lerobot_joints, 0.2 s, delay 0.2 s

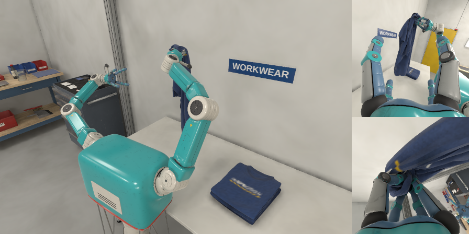R joints 154 48 -95 78 -98 44 133, 486 1 754, 90 43 -1, -41 85 -33, 7, tips 0 -19 120, 10 0 129, 0 2 126, -6 0 122. L joints 63 98 -34 76 11 75 -97, 424 401 581, 22 -96 17, -55 2 84, 126, tips 0 73 123, 73 0 123, 0 -73 123, -73 0 123. Torso joints 409. Base. Camera -491 -671 1014, 71 51 -48, 56 -83 -4
{"right_j1.pos": 154.2, "right_j2.pos": 48.3, "right_j3.pos": -94.7, "right_j4.pos": 78.3, "right_j5.pos": -98.4, "right_j6.pos": 44.4, "right_j7.pos": 133.0, "right_grip.pos": 6, "right_thumb_x.pos": 0.0, "right_thumb_y.pos": -18.9, "right_thumb_z.pos": 120.1, "right_index_x.pos": 9.6, "right_index_y.pos": 0.0, "right_index_z.pos": 128.9, "right_middle_x.pos": 0.0, "right_middle_y.pos": 1.7, "right_middle_z.pos": 126.1, "right_ring_x.pos": -6.0, "right_ring_y.pos": 0.0, "right_ring_z.pos": 122.2, "left_j1.pos": 62.6, "left_j2.pos": 98.0, "left_j3.pos": -34.1, "left_j4.pos": 76.0, "left_j5.pos": 10.9, "left_j6.pos": 74.8, "left_j7.pos": -97.3, "left_grip.pos": 100, "left_thumb_x.pos": 0.0, "left_thumb_y.pos": 72.7, "left_thumb_z.pos": 123.1, "left_index_x.pos": 72.8, "left_index_y.pos": 0.0, "left_index_z.pos": 123.1, "left_middle_x.pos": 0.0, "left_middle_y.pos": -72.8, "left_middle_z.pos": 123.1, "left_ring_x.pos": -72.8, "left_ring_y.pos": 0.0, "left_ring_z.pos": 123.1, "t1.pos": 408.7, "forward.pos": 0.0, "left.pos": 0.0, "turn_left.pos": 0.0}

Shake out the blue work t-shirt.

{"right_j1.pos": 156.7, "right_j2.pos": 38.7, "right_j3.pos": -86.9, "right_j4.pos": 50.6, "right_j5.pos": -84.0, "right_j6.pos": 53.2, "right_j7.pos": 108.7, "right_grip.pos": 0, "right_thumb_x.pos": 0.0, "right_thumb_y.pos": -4.3, "right_thumb_z.pos": 112.0, "right_index_x.pos": -37.4, "right_index_y.pos": 0.0, "right_index_z.pos": 92.9, "right_middle_x.pos": 0.0, "right_middle_y.pos": -38.2, "right_middle_z.pos": 92.9, "right_ring_x.pos": 25.0, "right_ring_y.pos": 0.0, "right_ring_z.pos": 96.9, "left_j1.pos": 62.5, "left_j2.pos": 98.1, "left_j3.pos": -34.1, "left_j4.pos": 76.1, "left_j5.pos": 11.0, "left_j6.pos": 74.9, "left_j7.pos": -97.3, "left_grip.pos": 100, "left_thumb_x.pos": 0.0, "left_thumb_y.pos": 72.7, "left_thumb_z.pos": 123.1, "left_index_x.pos": 72.8, "left_index_y.pos": 0.0, "left_index_z.pos": 123.1, "left_middle_x.pos": 0.0, "left_middle_y.pos": -72.8, "left_middle_z.pos": 123.1, "left_ring_x.pos": -72.8, "left_ring_y.pos": 0.0, "left_ring_z.pos": 123.1, "t1.pos": 408.7, "forward.pos": 0.0, "left.pos": 0.0, "turn_left.pos": 0.0}
